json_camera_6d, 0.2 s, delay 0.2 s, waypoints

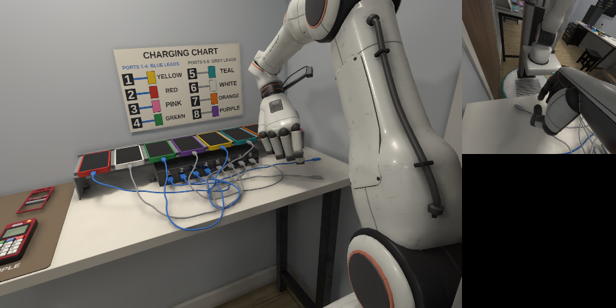R 192 18 715, 36 87 33, -17 41 -90, 4, tips 25 48 154, 25 85 157, 9 62 105, -14 57 94, -30 56 85. Base. Camera 343, -7 -93 -36
{"arm": {"position": [0.192, 0.018, 0.715], "rotation": [0.916, -0.269, -0.299, -0.173, 0.408, -0.896], "gripper": 0.004, "thumb": [0.025, 0.048, 0.154], "index": [0.025, 0.085, 0.157], "middle": [0.009, 0.062, 0.105], "ring": [-0.014, 0.057, 0.094], "little": [-0.030, 0.056, 0.085]}, "base": [0.000, 0.000, 0.000]}

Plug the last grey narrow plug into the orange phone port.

{"arm": {"position": [0.210, 0.039, 0.731], "rotation": [0.898, -0.252, -0.360, -0.238, 0.409, -0.881], "gripper": 0.004, "thumb": [0.025, 0.048, 0.155], "index": [0.026, 0.086, 0.157], "middle": [0.009, 0.062, 0.106], "ring": [-0.014, 0.057, 0.094], "little": [-0.031, 0.056, 0.083]}, "base": [0.000, 0.000, 0.000]}
